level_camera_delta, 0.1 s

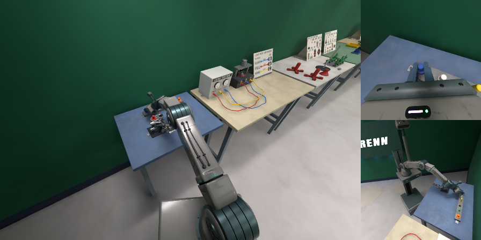R -267 668 798, -68 61 41, 52 0 86, 14. Camera 1526, 0 70 71, 100 0 0

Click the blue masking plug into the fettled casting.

R506462493500500500486
